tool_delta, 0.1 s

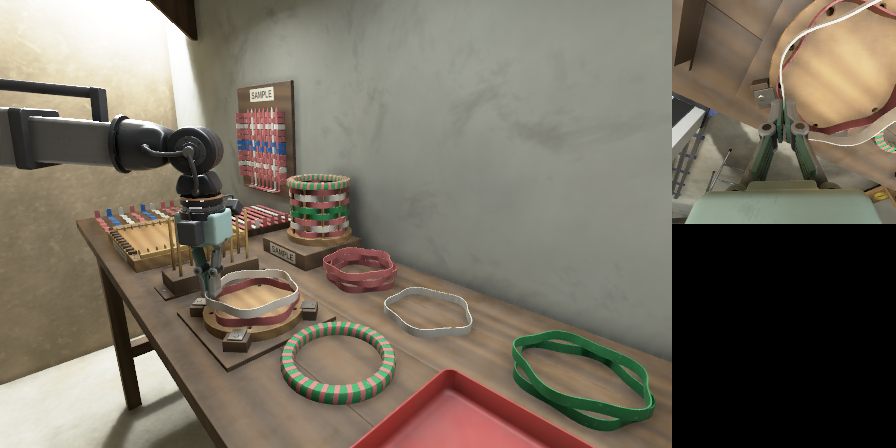R -210 267 532, 0 100 0, 98 0 -21, 1. Base. Camera 327, 0 28 96, 100 0 0

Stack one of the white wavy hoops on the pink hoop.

R501501504500500501499 B500500500
